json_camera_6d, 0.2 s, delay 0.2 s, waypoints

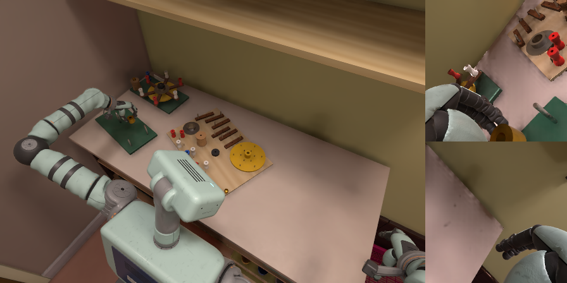R 376 253 533, 2 61 79, 53 -68 51, 81, tips 13 -10 103, 18 89 104, 3 90 105. L -377 -109 1101, 4 62 79, -71 57 -41, 23, tips 13 -20 104, 20 -56 105, 6 -56 105. Base. Camera 919, -3 -61 -79
{"right": {"position": [0.376, 0.253, 0.533], "rotation": [-0.845, -0.411, 0.343, 0.534, -0.676, 0.508], "gripper": 0.081, "thumb": [0.013, -0.010, 0.103], "index": [0.018, 0.089, 0.104], "middle": [0.003, 0.090, 0.105]}, "left": {"position": [-0.377, -0.109, 1.101], "rotation": [0.701, 0.546, -0.460, -0.713, 0.567, -0.413], "gripper": 0.023, "thumb": [0.013, -0.020, 0.104], "index": [0.020, -0.056, 0.105], "middle": [0.006, -0.056, 0.105]}, "base": [0.000, 0.000, 0.000]}

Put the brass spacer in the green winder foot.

{"right": {"position": [0.376, 0.253, 0.533], "rotation": [-0.845, -0.408, 0.345, 0.534, -0.676, 0.507], "gripper": 0.081, "thumb": [0.013, -0.010, 0.103], "index": [0.018, 0.089, 0.104], "middle": [0.003, 0.090, 0.105]}, "left": {"position": [-0.458, -0.156, 1.132], "rotation": [0.777, 0.484, -0.403, -0.629, 0.623, -0.464], "gripper": 0.009, "thumb": [0.014, -0.034, 0.101], "index": [0.019, -0.049, 0.103], "middle": [0.005, -0.050, 0.103]}, "base": [0.000, 0.000, 0.000]}
